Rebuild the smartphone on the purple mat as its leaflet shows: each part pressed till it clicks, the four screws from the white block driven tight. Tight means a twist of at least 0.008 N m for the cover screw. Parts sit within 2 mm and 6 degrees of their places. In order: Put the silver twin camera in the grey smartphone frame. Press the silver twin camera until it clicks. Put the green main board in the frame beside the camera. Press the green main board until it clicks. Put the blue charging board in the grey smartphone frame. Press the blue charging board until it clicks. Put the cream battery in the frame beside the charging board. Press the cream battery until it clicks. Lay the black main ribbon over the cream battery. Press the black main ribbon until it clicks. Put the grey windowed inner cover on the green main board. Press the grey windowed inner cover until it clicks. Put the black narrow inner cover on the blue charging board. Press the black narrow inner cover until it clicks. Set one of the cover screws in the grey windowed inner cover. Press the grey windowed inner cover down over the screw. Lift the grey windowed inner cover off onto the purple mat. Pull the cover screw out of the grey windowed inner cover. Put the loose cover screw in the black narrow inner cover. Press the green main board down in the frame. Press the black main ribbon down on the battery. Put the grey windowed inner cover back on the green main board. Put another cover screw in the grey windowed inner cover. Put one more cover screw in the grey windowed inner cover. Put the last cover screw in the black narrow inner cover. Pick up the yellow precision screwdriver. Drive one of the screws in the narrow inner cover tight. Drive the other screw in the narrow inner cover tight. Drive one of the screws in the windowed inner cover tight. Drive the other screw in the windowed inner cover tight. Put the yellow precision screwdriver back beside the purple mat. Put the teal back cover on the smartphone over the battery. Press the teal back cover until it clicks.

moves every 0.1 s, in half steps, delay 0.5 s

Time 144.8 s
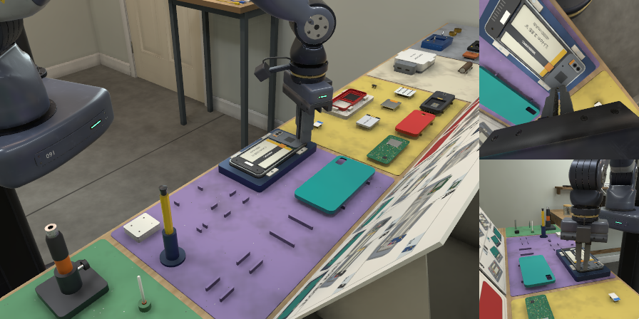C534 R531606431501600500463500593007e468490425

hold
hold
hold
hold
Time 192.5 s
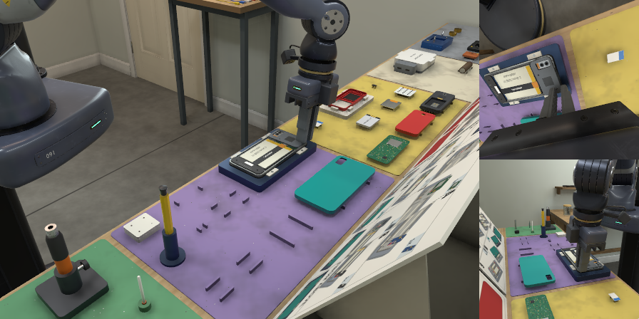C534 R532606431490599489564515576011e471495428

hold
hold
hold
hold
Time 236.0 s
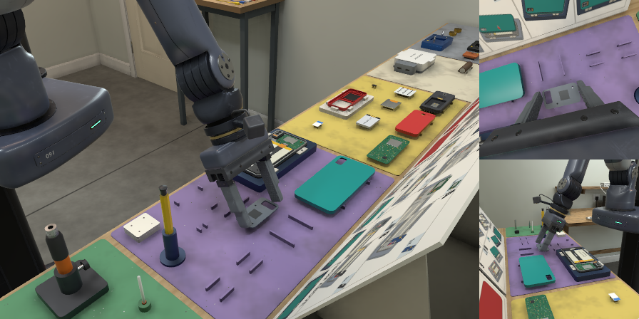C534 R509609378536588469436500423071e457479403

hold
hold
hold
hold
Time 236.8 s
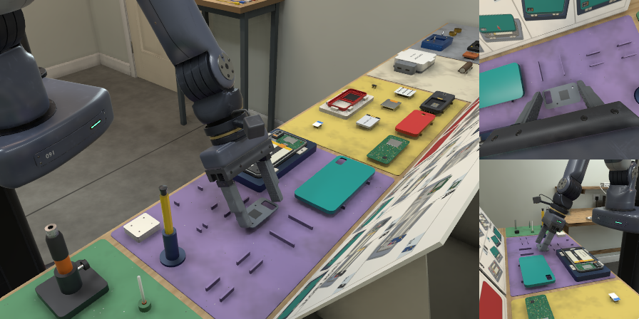C534 R509609378536588469436500423071e457479403

hold
hold
hold
hold
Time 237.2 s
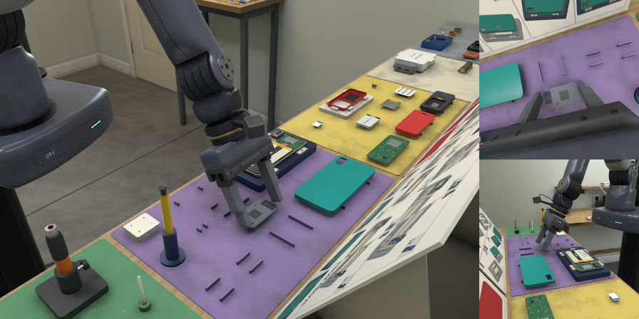C534 R509609378536588469436500423071e457479403

hold
hold
hold
hold
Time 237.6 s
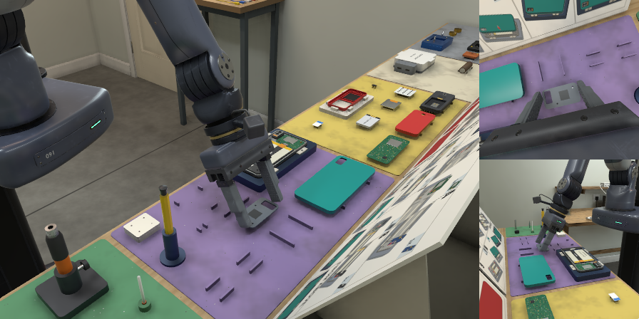C534 R509609378536588469436500423071e457479403

R500502500
R500504500
R497506499
R497508499
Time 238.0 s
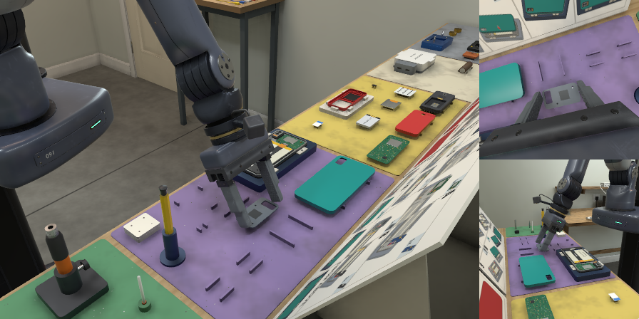C534 R509609378536588469436500423071e457479403

hold
R498502501
hold
hold
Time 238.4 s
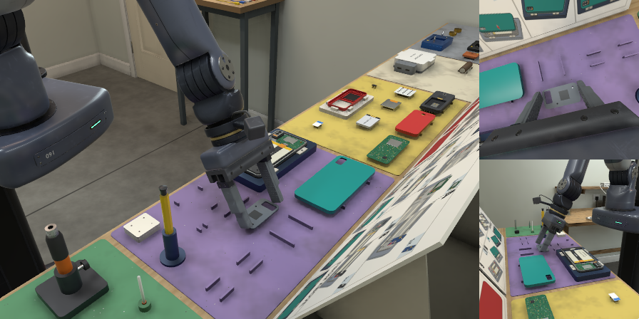C534 R509610378536588469436500423071e457479403

hold
hold
R498500501
R498502501
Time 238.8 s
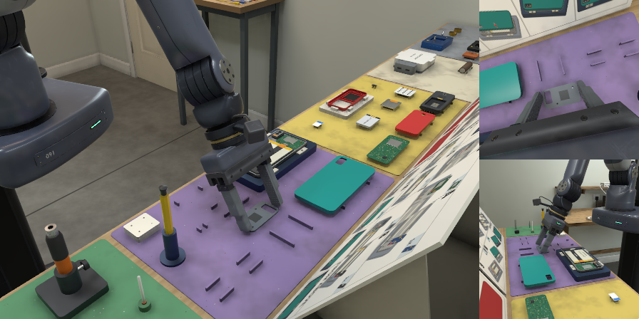C534 R509611378536588469436500423071e458480403

hold
hold
hold
hold
hold
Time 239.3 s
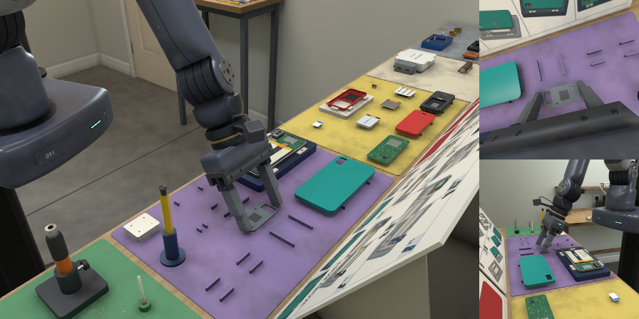C534 R509611378536588469436499423071e458480403

hold
hold
R498498501
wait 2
R499500498
R499500498500500500514
R497498499500500500509
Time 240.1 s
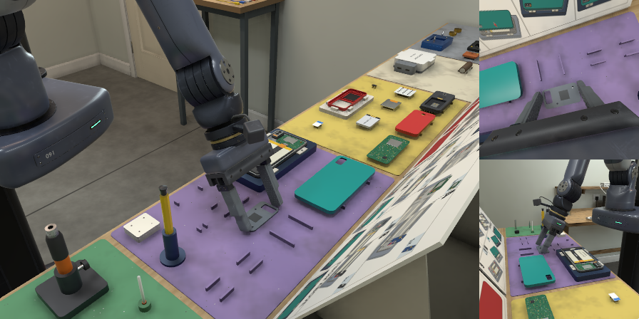C534 R509611378536588469436500423071e458480403

hold
hold
hold
R500498500
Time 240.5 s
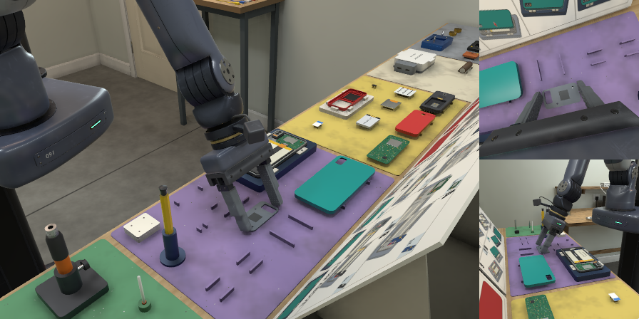C534 R509611378536588469436500423071e458480403

R500494500500500500460
R497490499501500502460
R496488499503500503460
R493488498506502504460
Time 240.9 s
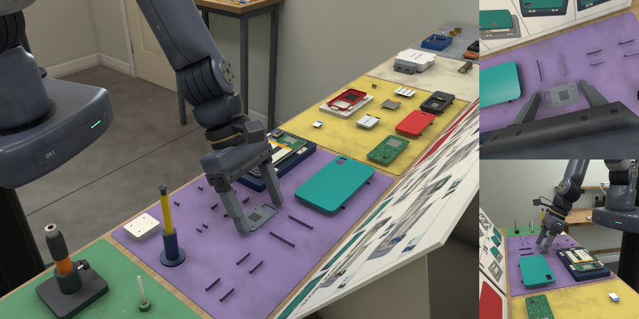C534 R509611378536588469436499423080e458480403

R492492496507502508460
R492496494508500510464
R491496497510500511500
R488496496514500516500
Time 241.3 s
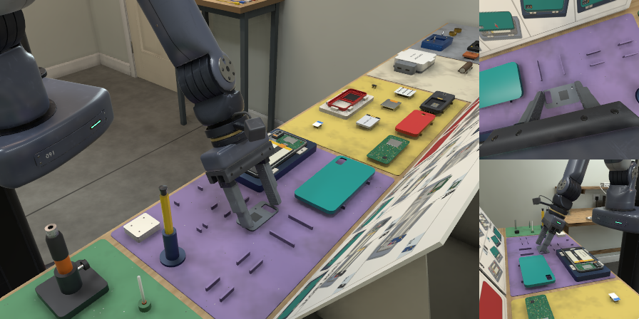C534 R509610378535589470436499423058e457480403

R483498493520500523500
R481502494524500528500
R479504494527500531500
R482506496525500525500
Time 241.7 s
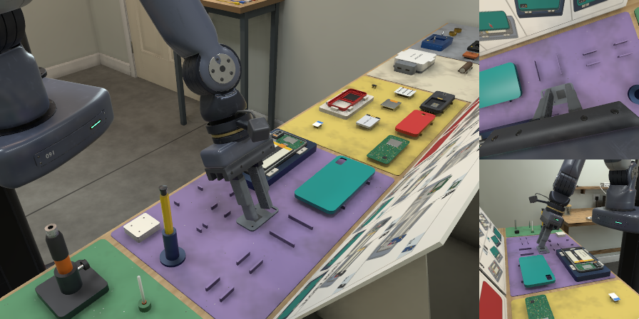C534 R508608377529592474435499424022e455478402

R486504496516500518500
R491502499508500510500
hold
hold
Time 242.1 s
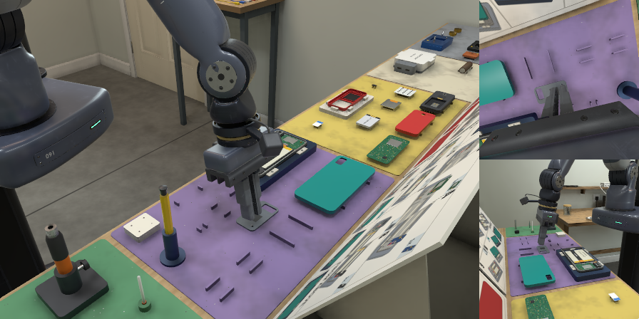C534 R504608376511599489435499424007e455478398

hold
hold
hold
hold
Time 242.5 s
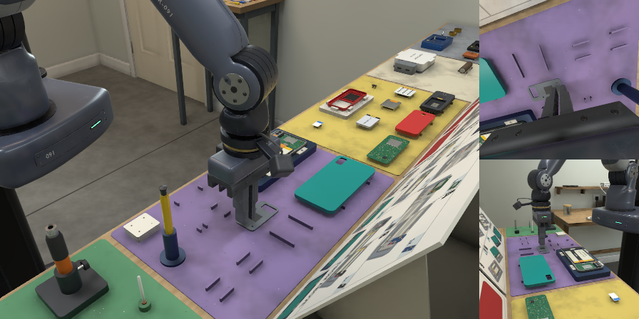C534 R502609376500600500435500424007e456482394

R499500498
R501502497
R504506499
R506508498500502500500
hold
R501502497
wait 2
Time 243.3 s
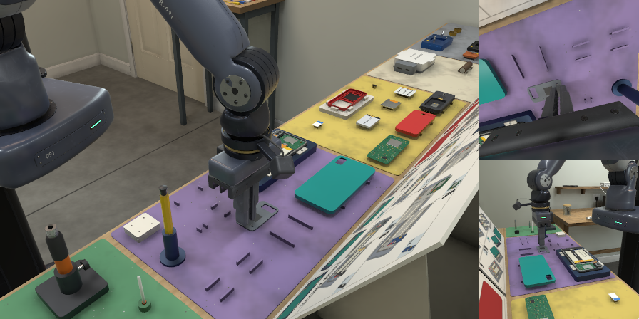C534 R503610375500600500435499424007e457482393

hold
R498500501
R498502501
hold
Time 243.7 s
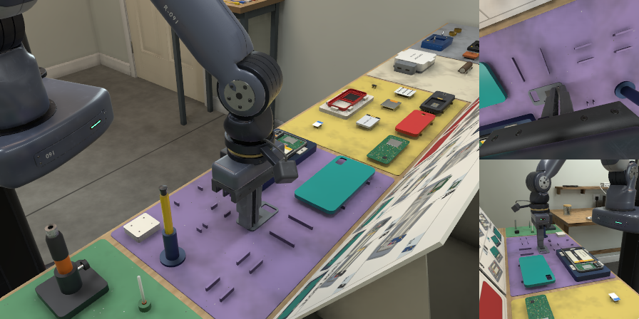C534 R504611375499600500435499424007e458484393

hold
hold
R498500501
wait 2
R498502501
hold
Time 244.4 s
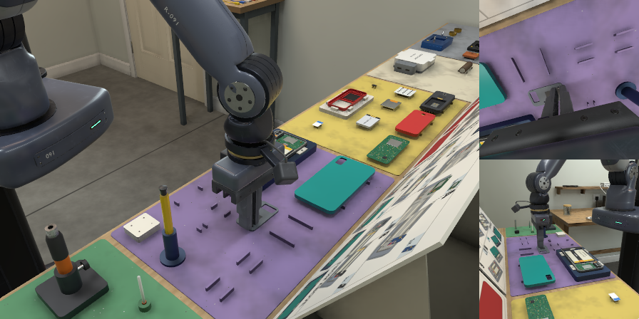C534 R504611375499600500435499424007e458484393

hold
hold
hold
hold
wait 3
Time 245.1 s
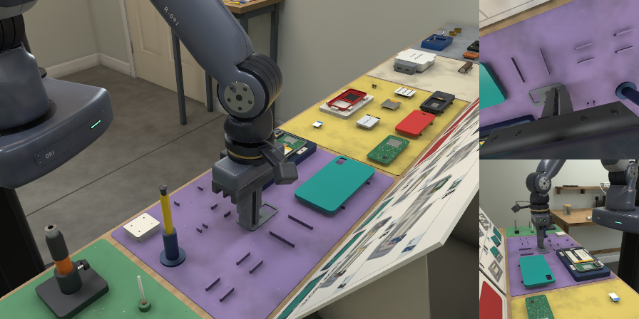C534 R504612375500600500435499424007e458484393

hold
hold
hold
hold
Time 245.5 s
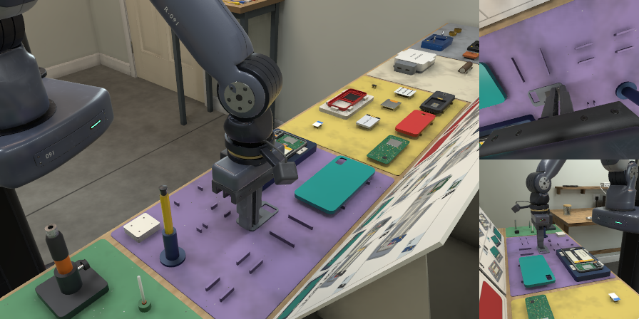C534 R504612375500600500435499424007e458484393

hold
hold
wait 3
R499504498
R499506498
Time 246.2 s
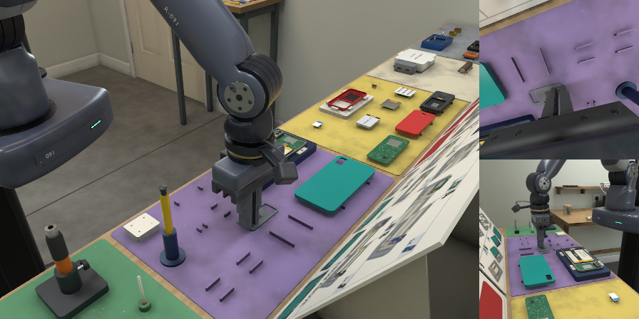C534 R504612375500600500435499424007e458484393

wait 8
R497508499
hold
hold
hold
hold
hold
